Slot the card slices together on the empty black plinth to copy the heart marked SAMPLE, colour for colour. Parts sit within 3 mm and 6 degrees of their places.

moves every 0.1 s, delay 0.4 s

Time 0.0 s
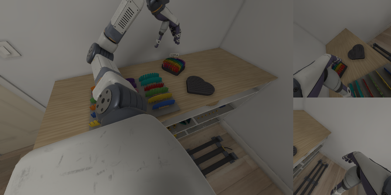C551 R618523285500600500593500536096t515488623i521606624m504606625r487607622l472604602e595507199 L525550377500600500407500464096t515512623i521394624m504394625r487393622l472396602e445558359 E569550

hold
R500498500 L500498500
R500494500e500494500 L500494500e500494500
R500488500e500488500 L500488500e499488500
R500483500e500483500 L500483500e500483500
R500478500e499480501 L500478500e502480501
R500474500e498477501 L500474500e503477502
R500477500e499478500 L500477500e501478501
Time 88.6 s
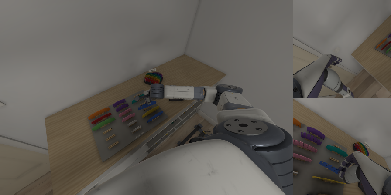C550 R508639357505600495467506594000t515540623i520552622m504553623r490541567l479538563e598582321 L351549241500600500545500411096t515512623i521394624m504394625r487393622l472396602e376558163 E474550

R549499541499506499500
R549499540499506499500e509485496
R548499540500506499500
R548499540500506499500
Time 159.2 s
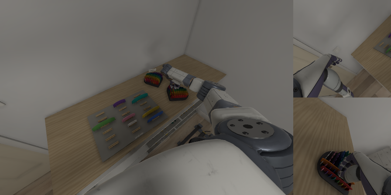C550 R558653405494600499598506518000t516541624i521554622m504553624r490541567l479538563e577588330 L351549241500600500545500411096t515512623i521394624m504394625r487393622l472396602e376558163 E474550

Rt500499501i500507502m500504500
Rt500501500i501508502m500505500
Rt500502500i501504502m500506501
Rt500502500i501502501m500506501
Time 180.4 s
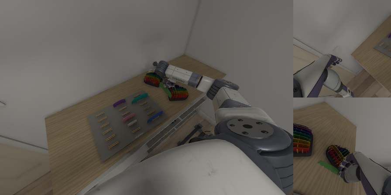C550 R548634395490599498593510535000t515540624i522551622m505553625r490541567l479538563e588582328 L351549241500600500545500411096t515512623i521394624m504394625r487393622l472396602e376558163 E474550

R522508513500509500500
R511506506
R503502502501501499500
hold
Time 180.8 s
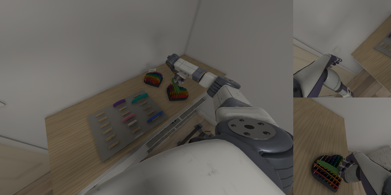C551 R566637404488599499599512511000t515540624i522551622m505553625r490541567l479538563e586580329 L351549241500600500545500411096t515512623i521394624m504394625r487393622l472396602e376558163 E474550

hold
hold
R499503500498501498500
R499505500497502497500
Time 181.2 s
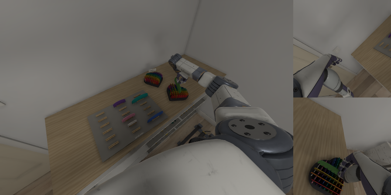C550 R568637405489599499599511508000t515540624i522551622m505553625r490541567l479538563e585581330 L351549241500600500545500411096t515512623i521394624m504394625r487393622l472396602e376558163 E474550

R498505500497502497500
R499505500
R499505499
R501506499
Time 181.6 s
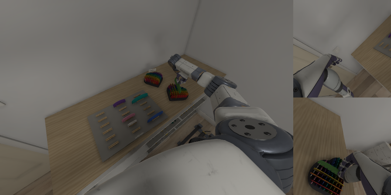C550 R567639405491600497599509507000t515540624i522551622m505553625r490541567l479538563e583581331 L351549241500600500545500411096t515512623i521394624m504394625r487393622l472396602e376558163 E474550

R501505500
R500505500
R499506500
R500506500
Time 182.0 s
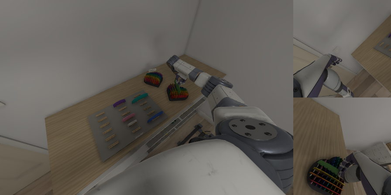C550 R567641405493600496600508506000t515540624i522551622m505553625r490541567l479538563e581582331 L351549241500600500545500411096t515512623i521394624m504394625r487393622l472396602e376558163 E474550

R500506500
R500506500
R500506500
R500506500
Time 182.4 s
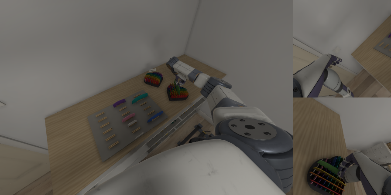C551 R567643405493600496600508506000t515540624i522551622m505553625r490541567l479538563e581583331 L351549241500600500545500411096t515512623i521394624m504394625r487393622l472396602e376558163 E474550

R500505500
R500505500
R500506500
R500506500
